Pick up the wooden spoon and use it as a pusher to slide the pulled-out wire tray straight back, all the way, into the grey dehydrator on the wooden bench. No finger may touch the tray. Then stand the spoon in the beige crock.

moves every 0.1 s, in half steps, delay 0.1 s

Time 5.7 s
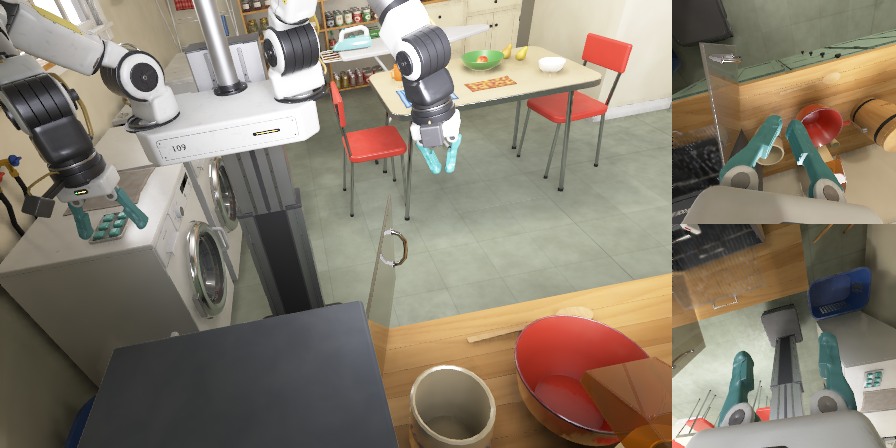C537 R398584372501600499401500486072e352507430 L536594403519598498591482464006e487495455

R428484516 L556528486507540487500
R448488512 L556528486507540487500
R469492507 L556528486507538487500
L558528488507538487500
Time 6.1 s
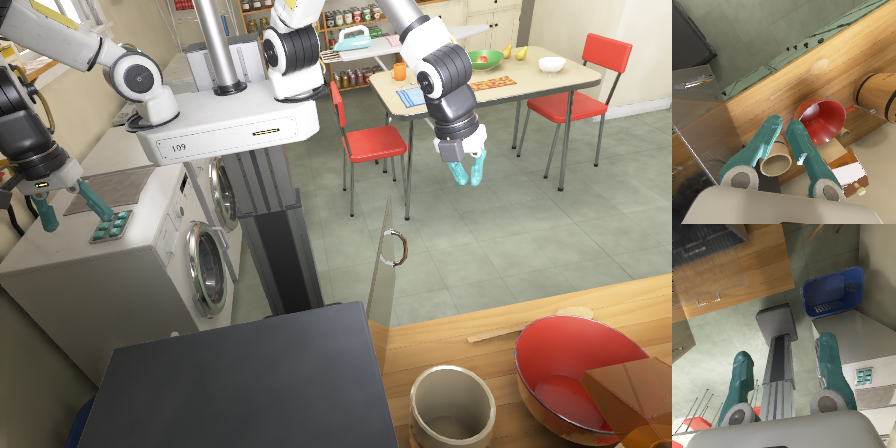C537 R385581375500600500401500486072e345505438 L547600400526596497577477440006e493501450

L556528489508538486500
L556528489508538486500
L555526488507538487500
L555526488507538487500
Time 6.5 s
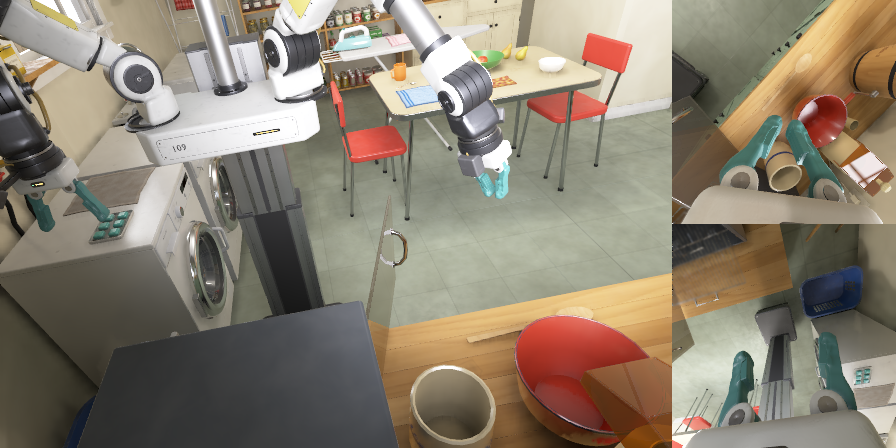C537 R384581375500600500401500486072e345504439 L558606397533594495557476422006e499507446

L555526488507538487500
L553526489507538487500
L553526489507538487500
L553526489508540486500
